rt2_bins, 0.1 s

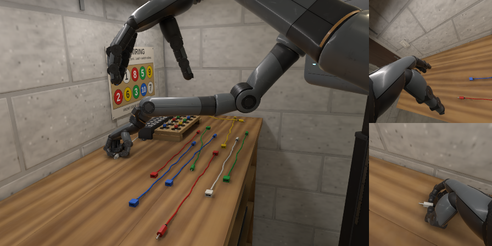R 716 -300 859, 13 45 -88, 89 -44 -9, 1, tips 18 33 107, 25 57 108, 6 44 71, -13 41 63. L 586 153 1190, 0 0 -100, -100 0 0, 96, tips 17 13 122, 29 -106 123, 6 -107 125, -18 -107 121. Base. Camera 601 607 1226, -14 -95 -27, -99 15 -2

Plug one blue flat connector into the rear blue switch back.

0 128 129 130 128 128 128 255 128 128 128 128 128 128 128 128 128 128 128 128 128 128 128 128 128 128 0 128 128 128 128 128 128 128 128 128 128 128 128 128 128 128
